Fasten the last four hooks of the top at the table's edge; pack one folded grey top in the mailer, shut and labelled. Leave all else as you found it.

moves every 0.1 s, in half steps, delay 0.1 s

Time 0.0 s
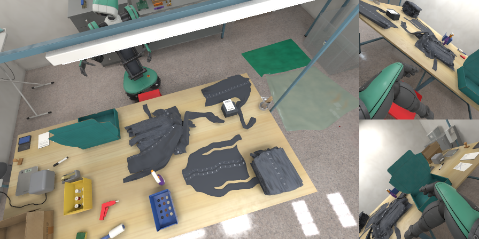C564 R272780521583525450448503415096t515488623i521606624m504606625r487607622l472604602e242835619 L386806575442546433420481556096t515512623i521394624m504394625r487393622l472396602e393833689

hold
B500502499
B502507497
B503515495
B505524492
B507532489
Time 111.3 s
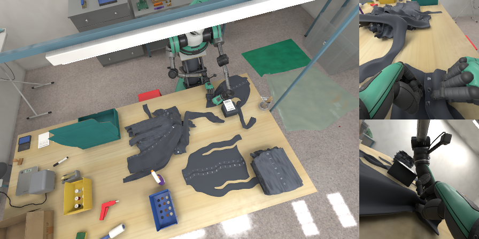C564 R555861487516578439520437425000t515551622i515567625m507545563r490543556l478542551e458842552 L555861475478586546582490557000t521456580i518454624m506457575r490460566l478461560e580800544

Li499496501
hold
hold
Li499496501
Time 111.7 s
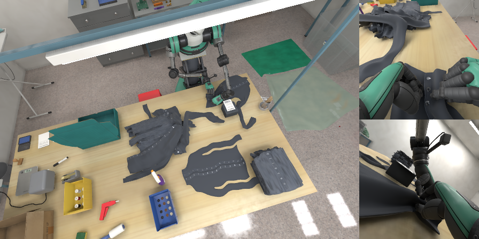C564 R556861487515577437518436426000t515551622i515567625m507545563r490543556l478542551e460843552 L555861475478586546582490557000t521456580i517454624m506457575r490460566l478461560e581802545

R501500498
R501502496 Li499495502
hold
Li499494502
hold
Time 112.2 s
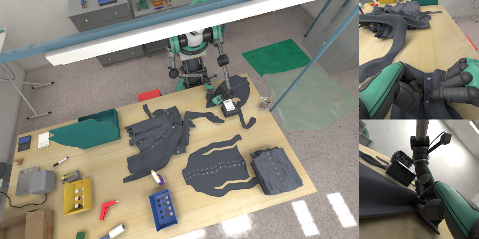C564 R556861487515577437518436426000t515551622i515567625m507545563r490543556l478542551e460843552 L555861475478586546582490557000t521456580i517453624m506457575r490460566l478461560e581801545

hold
L500498500500502500500
L499490502500504500500
L496488507500508500500
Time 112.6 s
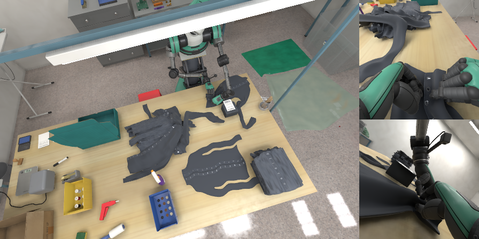C564 R556861487515577437518436426000t515551622i515567625m507545563r490543556l478542551e460843552 L556861475478586546582490557000t521456580i517452625m506457575r490460566l478461560e581801545

L495488514500512500500
Li500502499
L499496506500504500500i501504499
L500500502
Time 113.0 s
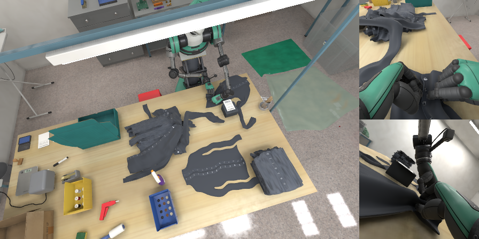C564 R556861486515577437518436426000t515551622i515567625m507545563r490543556l478542551e460843552 L555859476481586547585490552000t521456580i517449626m506457575r490460566l478461560e582803545

hold
hold
L500490500
L500482502
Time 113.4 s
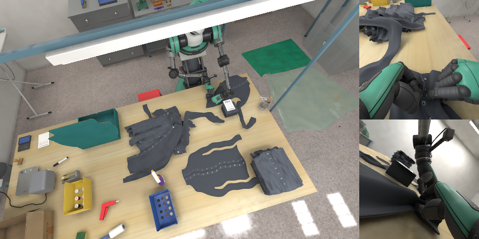C564 R556861486515577437518436426000t515551622i515567625m507545563r490543556l478542551e460843552 L555859477481586548585490551000t521456580i517452625m506457575r490460566l478461560e582803545

L500484502
hold
hold
hold
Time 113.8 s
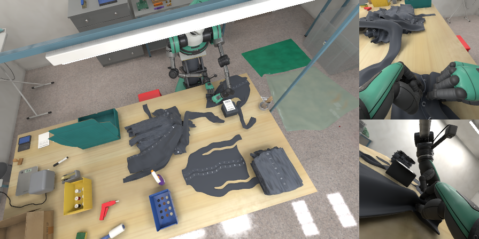C564 R556861486515577437518436426000t515551622i515567625m507545563r490543556l478542551e460843552 L555856477481586547585490551000t521456580i518452625m506457575r490460566l478461560e583805546

hold
L502502491500498500500
L503504485500496500500
L503502485e468440477
Le466440479
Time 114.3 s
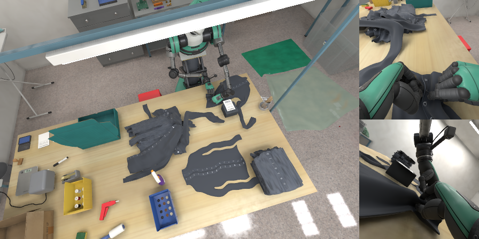C564 R556861486515577437518436426000t515551622i515567625m507545563r490543556l478542551e460843552 L555857476481586547585490553000t521456580i518452625m506457575r490460566l478461560e581801544

L501498498500498498500e476458487
Le489482497
hold
hold
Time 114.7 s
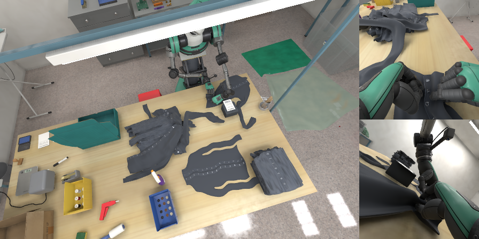C564 R556861486515577437518436426000t515551622i515567625m507545563r490543556l478542551e460842552 L556857475481586547584490554000t521456580i518452625m506457575r490460566l478461560e577792542

hold
L502500493500492502500e532548515
L505498495500486502500
L508500498500480500500
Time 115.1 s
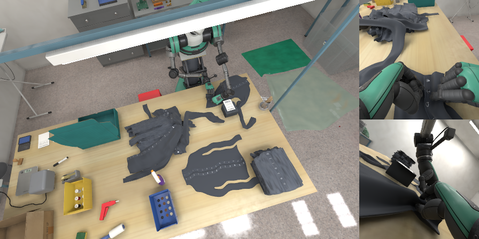C564 R556861486515577438518436426000t515551622i515567625m507545563r490543556l478542551e460842552 L555856474480586547583490555000t521456580i518452625m506457575r490460566l478461560e578795542

L504492499500484500500
L499486502
L494482508500506502500
L490488517500520500500
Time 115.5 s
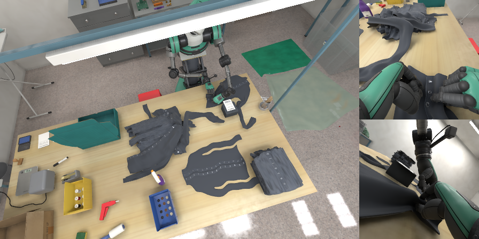C564 R556861486515577437518436426000t515551622i515567625m507545563r490543556l478542551e460842552 L556855474475586544577490563000t521456580i518452625m506457575r490460566l478461560e587807548

L488496519498528500500
L493500514500520500500
hold
hold
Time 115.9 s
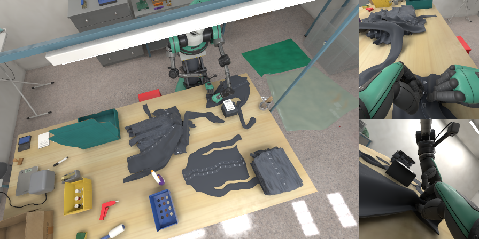C564 R556861486515577437518436426000t515551622i515567625m507545563r490543556l478542551e460842552 L554854477481586547585490552000t521456580i518452625m506457575r490460566l478461560e584805547

hold
L500512502500502500500
L501524504500504500500
L501530504
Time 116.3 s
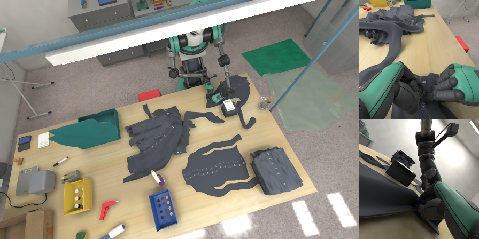C564 R556861486515577437518436426000t515551622i515567625m507545563r490543556l478542551e460842552 L555856477482586548586490550000t521456580i518452625m506457575r490460566l478461560e584804546

L503526503
L500522502
L500518502
L500514500
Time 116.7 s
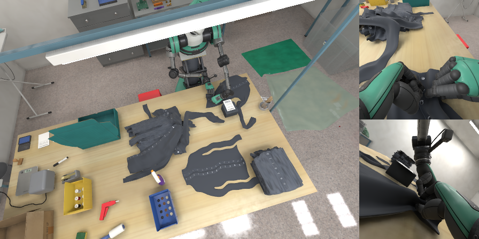C564 R556861486515577438518436426000t515551622i515567625m507545563r490543556l478542551e460842552 L555860478482586548586490550000t521456580i518452625m506457575r490460566l478461560e582803545

L502516501i499498500
L503516503
hold
L503514505i499497501
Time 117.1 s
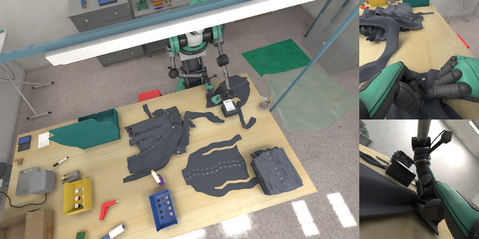C564 R555861487515577437518436426000t515551622i515567625m507545563r490543556l478542551e460842552 L554861478482586548586491550000t521456580i518456623m506457575r490460566l478461560e580802545

L504514507
Li499496501
L503514505
Li499495502
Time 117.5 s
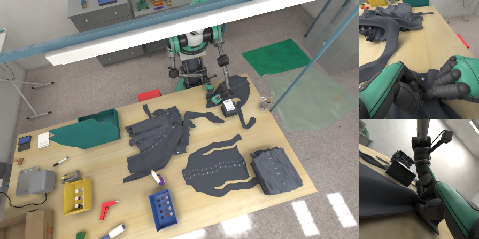C564 R556861487515577437518436426000t515551622i515567625m507545563r490543556l478542551e460842552 L554861478482586547586491550000t521456580i518456623m506457575r490460566l478461560e582804546

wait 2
L503500503i498493502
L504488501502496500500
L505486488500484500500i498493502
L503490477500472500500i498493502
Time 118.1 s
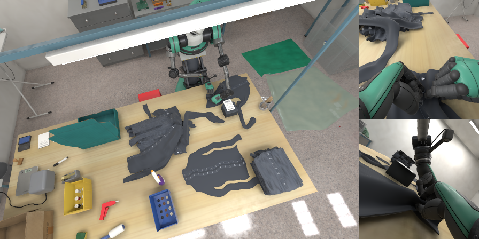C564 R556861487515577438518436426000t515551622i515567625m507545563r490543556l478542551e460843552 L555860478482586548586490550000t521456580i517454624m506457575r490460566l478461560e583805546

L503502477500474500500
L501512485500484500500i499500500
L501518494500492500500i501504499
L500516498
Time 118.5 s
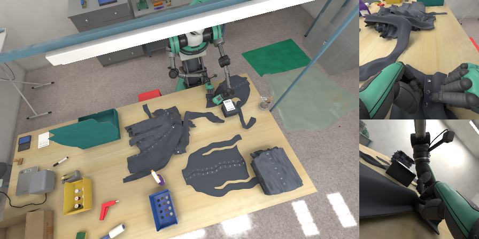C564 R556861486515577437518436426000t515551622i515567625m507545563r490543556l478542551e460842552 L555860474475586544577490563000t521456580i516447626m506457575r490460566l478461560e585808548

Li501503499
Li500502499
hold
hold
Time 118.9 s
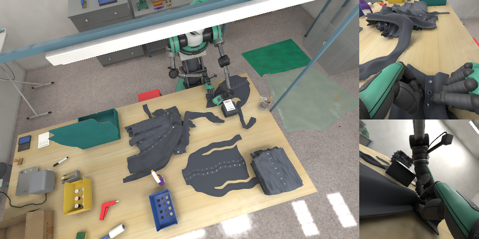C564 R556861486515577437518436426000t515551622i515567625m507545563r490543556l478542551e460842552 L555861473474586544576491564000t521456580i518454624m506457575r490460566l478461560e584807548

hold
R500500498509500502500 Li499498501
R501498498517500504500
R501496498522500505500
R501498496522500505500 Li499497501
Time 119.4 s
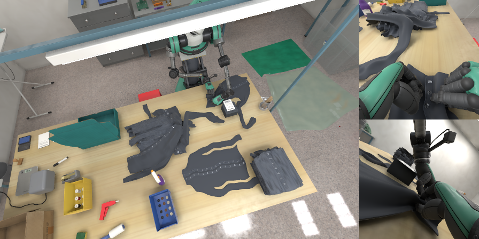C564 R556861487514581443519442421000t515551622i515567625m507545563r490543556l478542551e460842552 L555861474474586544576491564000t521456580i518454624m506457575r490460566l478461560e585808548

R501498496522500507500
R501498496522500507500 L502508501i499496501
R501498498522500507500
R499498496522500505500 Li499495501
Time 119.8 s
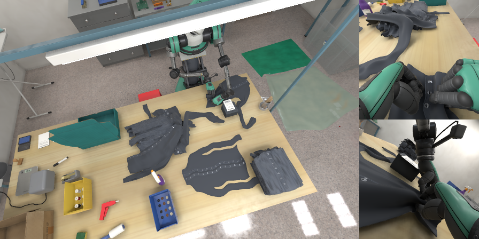C564 R556861487511589456521455413000t515551622i515567625m507545563r490543556l478542551e463842550 L555861474474586544576491564000t521456580i518455624m506457575r490460566l478461560e585808548

Rt505531480e505492488 Li499496501
Li499495501
hold
R500502500502500501500
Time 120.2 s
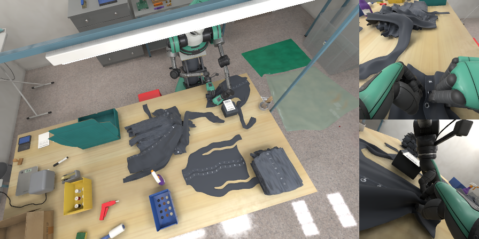C564 R556861487509592463522462410000t515550622i515566625m507545563r490543556l478542551e464840549 L555861474474586544576491564000t521456580i518455624m506457575r490460566l478461560e584807548

Li499494502
hold
R501502498500500500500
Li498493502
Li498492502
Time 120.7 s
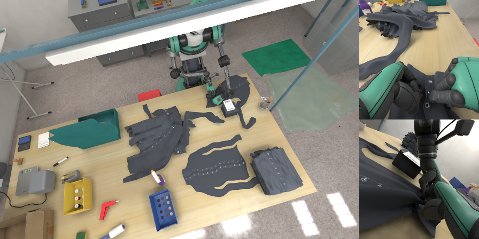C564 R556861487509593464522463410000t515550622i515566625m507545563r490543556l478542551e465840549 L555861474474586544576491564000t521456580i518454624m506457575r490460566l478461560e584807548

Rt505532480
R500500498504500501500
R501500496511500502500
R501500494515500504500
R501502494518500506500 Li498491503
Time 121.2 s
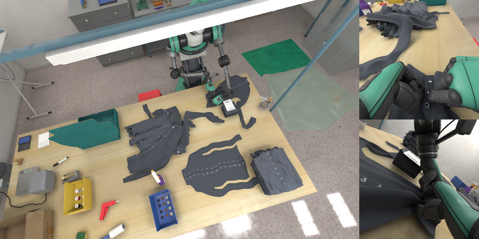C564 R556861486508594468522467408000t515550622i515566625m507545563r490543556l478542551e465840548 L555861474474586544576491564000t521456580i518454624m506457575r490460566l478461560e584807548

R501500496518500506500
R501500494519500504500 Li498490503
R501502496515500503500
R501502498509500502500
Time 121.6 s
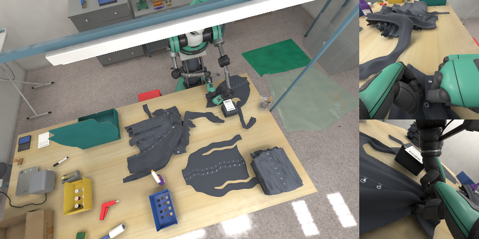C564 R556860486505597478523477405000t515550622i515566625m507545563r490543556l478542551e468838547 L555861474474586544576491564000t521456580i517453624m506457575r490460566l478461560e584807548

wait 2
R500504498
Li498490503
R498504500
R499504502
R499504504
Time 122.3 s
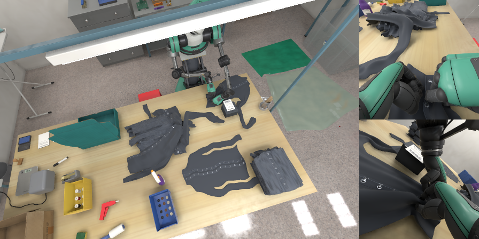C564 R556860486505598481523481405000t515550623i515566625m507545563r490543556l478542551e469838546 L555861474474586544576491564000t521456580i517453624m506457575r490460566l478461560e584807548

R499504504
R497504505
R497504505
R497504505493500498500
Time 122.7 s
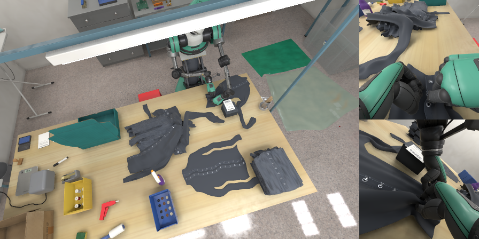C564 R556860487505598481523481405000t515550622i515566625m507545563r490543556l478542551e469838547 L555861474474586544576491564000t521456580i517453624m506457575r490460566l478461560e584807548

R499504504485500496500
R499504504480500495500 Li498490502
R499504504478500495500 Li498491502
R499504504478500495500 Li499494502
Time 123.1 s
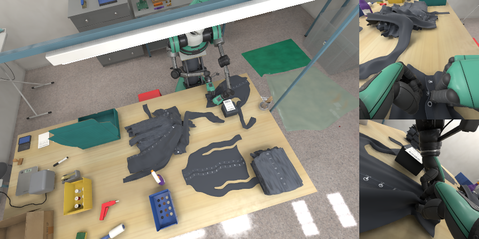C564 R555861488507596473523472407000t515550622i515566625m507545563r490543556l478542551e466840548 L555861474474586544576491564000t521456580i517453624m506457575r490460566l478461560e584807548

R499504504480500495500 L500508500
R500502502487500497500 Li499497501
Li499498501
Li499499500
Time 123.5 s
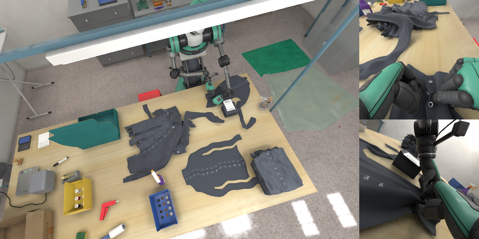C564 R555861488510592461522460411000t515550622i515566625m507545563r490543556l478542551e463841550 L555861474474586544576491564000t521456580i517453624m506457575r490460566l478461560e584807548

Li500499500
Li499497501
R500502500496500499500 Li499497501
R502502500489500497500e492500500 Li500498501
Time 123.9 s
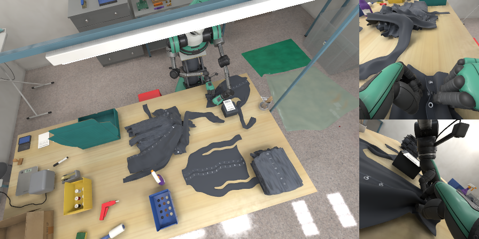C564 R555861488509591461522459411000t515550622i515566625m507545563r490543556l478542551e463841550 L554861473474586544576491564000t521456580i518455623m506457575r490460566l478461560e584807548

R502504501482500494500 Li500499500
R502502501480500493500 Li500501500
R503504503478500495500 Li500501499
R502502501478502495500 Li500502499
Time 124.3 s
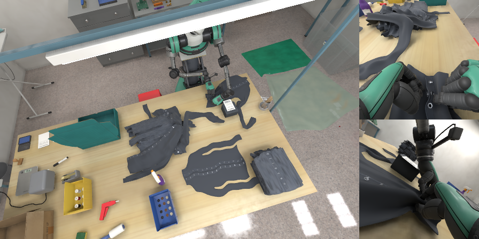C564 R555861488512587451520450416000t515551622i515567625m507545563r490543556l478542551e461842551 L555861473474586544576491564000t521456580i518455623m506457575r490460566l478461560e584807548

R502502501483500496500 L505498503500498500500
Ri507462481 L511480502500492500500i500501500
L520470505500484500500i500502500
Ri507462481 L531468511500480500500i500498501
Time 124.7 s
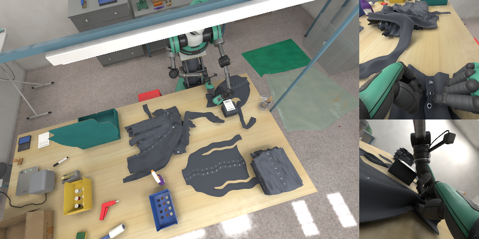C564 R556861488514580442519440422000t515551622i515567625m507545563r490543556l478542551e460843553 L555860473473586543575490566000t521456580i518457622m506457575r490460566l478461560e586809549

L538476520500478500500i499496502
L537482526500480500500i500498501
L527490524502486501500
L514496515i500498501
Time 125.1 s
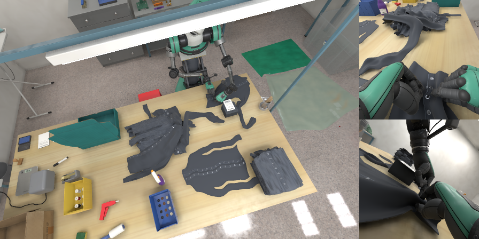C564 R556861488514580442519440422000t516551622i516567625m507545563r490543556l478542551e460843553 L562855476468586539565490576000t521456580i518454624m506457575r490460566l478461560e596818558

hold
hold
hold
hold
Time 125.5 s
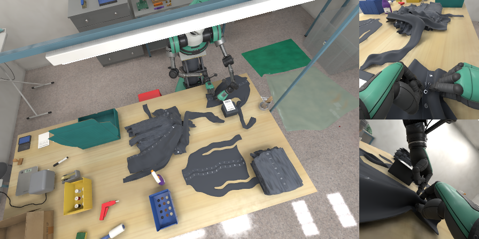C564 R556861488514580442519440422000t516551622i516567625m507545563r490543556l478542551e460843553 L563855478466586539563490577000t521456580i518453624m506457575r490460566l478461560e597819560

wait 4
L499508506
L498516511
L500524510
L501524504
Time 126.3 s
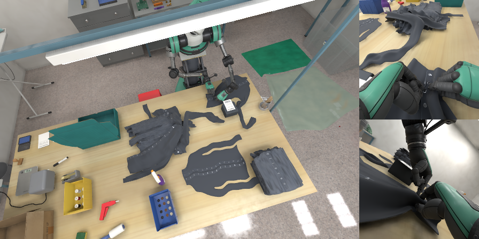C564 R556861488514580442519440422000t516551622i516567625m507545563r490543556l478542551e460843553 L563856479466586539563490577000t521456580i518453624m506457575r490460566l478461560e598820561

L500524500
L498520500i499499500
L498516500
L500514502
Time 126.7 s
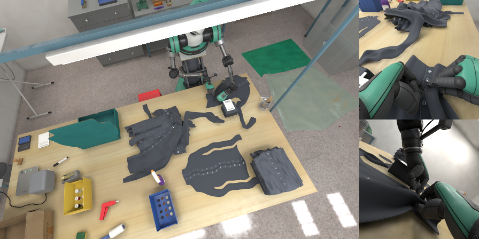C564 R556861488514580442519440422000t516551622i516567625m507545563r490543556l478542551e460843552 L563860480466586539563490577000t521456580i518454624m506457575r490460566l478461560e597821561

L501514504500500498500
L501512506i499497501
Li499494502
hold
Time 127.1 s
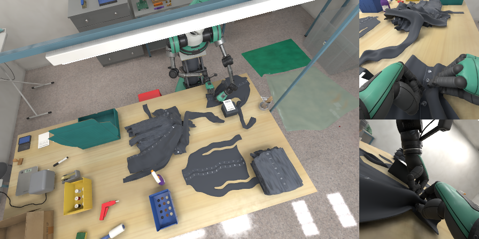C564 R556861488514580442519440422000t516551622i516567625m507545563r490543556l478542551e460843553 L563861480466586538563491577000t521456580i518456623m506457575r490460566l478461560e597822561

Li499496501
Li499495501
hold
R500500498498500499500
R501500496
R501500494
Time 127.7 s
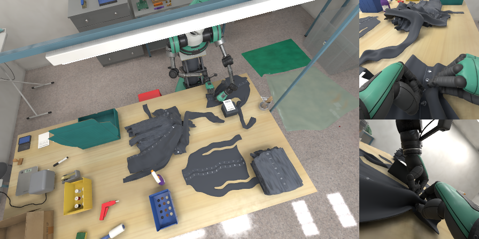C564 R556861488515580442519440422000t516551622i516567625m507545563r490543556l478542551e460843553 L563861480466586538563491577000t521456580i518455623m506457575r490460566l478461560e597822562

R500498492498500500500 Li499494502
R501500494
R501500496498502500500 Li499493502
Li498493502
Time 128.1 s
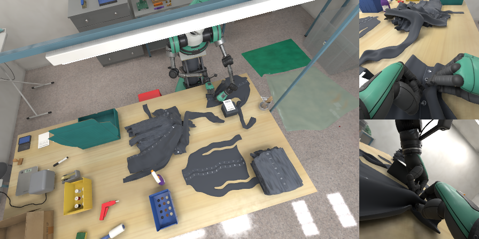C564 R556861487515579441519439423000t516551622i516567625m507545563r490543556l478542551e460842552 L563861480466586538563491577000t521456580i518454624m506457575r490460566l478461560e597822562

hold
R500502498 Li498492502
hold
Li498492502
R500502498
Li498491502
hold
Li498490502
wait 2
Li498489503
Rt504529482i506463482l500500501
Rt502514492i504473490m500500502r500499503l500500502
R500498498t500492500i501488497m500499505r500499504l501497504 Li498489502
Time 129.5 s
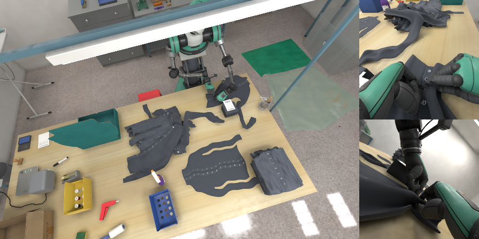C564 R556861487514579440518438423000t516551622i516567625m507545563r490543556l478542551e461843552 L563861480466586538563491577000t521456580i517454624m506457575r490460566l478461560e597822562

R500496498t499481502i499496500m500498509r500498508l501497507 Li498489502
R500496500t499480502i499497500m499499509r500499504 Li498488502
R500498502t499483502
R500500502t499485502r500500502l500500502 Li498487503
